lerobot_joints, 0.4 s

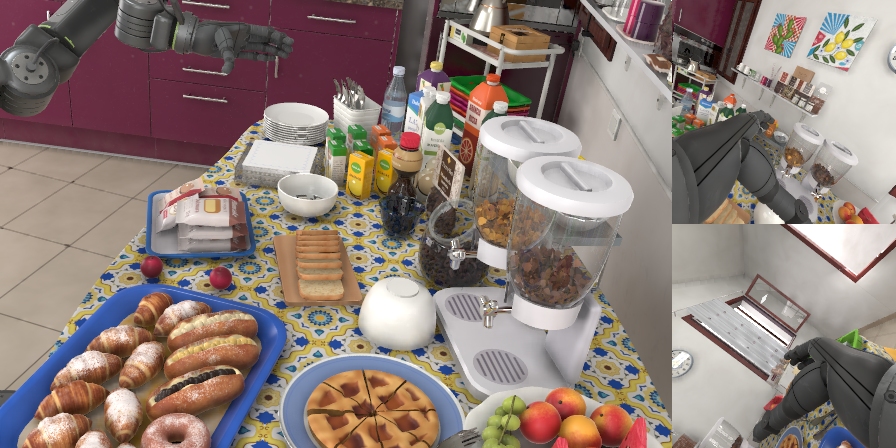R joints 15 24 -17 136 24 -39 105, 487 -57 1086, 32 93 16, 94 -33 4, 81, tips 13 -10 103, 18 89 104, 3 90 105, -11 90 102, -24 88 86. L joints 42 128 -23 142 -132 80 -13, 379 480 1206, 90 26 -36, 23 -97 -11, 81, tips 13 31 89, 18 -110 90, 3 -111 91, -11 -111 88, -25 -104 72. Torso joints 653. Camera 1300 -162 1548, -65 58 -48, 63 77 9
{"right_j1.pos": 15.4, "right_j2.pos": 23.9, "right_j3.pos": -17.5, "right_j4.pos": 135.8, "right_j5.pos": 24.0, "right_j6.pos": -38.9, "right_j7.pos": 105.2, "right_grip.pos": 100, "right_thumb_x.pos": 12.5, "right_thumb_y.pos": -10.3, "right_thumb_z.pos": 103.3, "right_index_x.pos": 17.8, "right_index_y.pos": 89.0, "right_index_z.pos": 104.3, "right_middle_x.pos": 3.3, "right_middle_y.pos": 89.6, "right_middle_z.pos": 105.3, "right_ring_x.pos": -10.6, "right_ring_y.pos": 89.9, "right_ring_z.pos": 102.2, "right_little_x.pos": -23.6, "right_little_y.pos": 87.8, "right_little_z.pos": 85.8, "left_j1.pos": 41.7, "left_j2.pos": 128.3, "left_j3.pos": -22.7, "left_j4.pos": 141.8, "left_j5.pos": -132.1, "left_j6.pos": 80.5, "left_j7.pos": -13.0, "left_grip.pos": 100, "left_thumb_x.pos": 12.9, "left_thumb_y.pos": 30.8, "left_thumb_z.pos": 88.8, "left_index_x.pos": 17.7, "left_index_y.pos": -109.9, "left_index_z.pos": 89.5, "left_middle_x.pos": 3.2, "left_middle_y.pos": -110.8, "left_middle_z.pos": 90.9, "left_ring_x.pos": -10.7, "left_ring_y.pos": -110.8, "left_ring_z.pos": 88.0, "left_little_x.pos": -25.2, "left_little_y.pos": -103.5, "left_little_z.pos": 71.9, "t1.pos": 652.7}

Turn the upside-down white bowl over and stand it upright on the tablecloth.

{"right_j1.pos": 15.4, "right_j2.pos": 23.9, "right_j3.pos": -17.5, "right_j4.pos": 135.8, "right_j5.pos": 24.0, "right_j6.pos": -39.0, "right_j7.pos": 105.2, "right_grip.pos": 100, "right_thumb_x.pos": 12.5, "right_thumb_y.pos": -10.3, "right_thumb_z.pos": 103.3, "right_index_x.pos": 17.8, "right_index_y.pos": 89.0, "right_index_z.pos": 104.3, "right_middle_x.pos": 3.3, "right_middle_y.pos": 89.6, "right_middle_z.pos": 105.3, "right_ring_x.pos": -10.6, "right_ring_y.pos": 89.9, "right_ring_z.pos": 102.2, "right_little_x.pos": -23.6, "right_little_y.pos": 87.8, "right_little_z.pos": 85.8, "left_j1.pos": 44.9, "left_j2.pos": 121.4, "left_j3.pos": -28.9, "left_j4.pos": 136.0, "left_j5.pos": -115.0, "left_j6.pos": 64.0, "left_j7.pos": -1.2, "left_grip.pos": 100, "left_thumb_x.pos": 13.1, "left_thumb_y.pos": 30.8, "left_thumb_z.pos": 88.2, "left_index_x.pos": 17.6, "left_index_y.pos": -110.0, "left_index_z.pos": 89.4, "left_middle_x.pos": 3.2, "left_middle_y.pos": -111.0, "left_middle_z.pos": 90.3, "left_ring_x.pos": -10.7, "left_ring_y.pos": -111.5, "left_ring_z.pos": 88.1, "left_little_x.pos": -25.7, "left_little_y.pos": -104.7, "left_little_z.pos": 70.1, "t1.pos": 652.6}
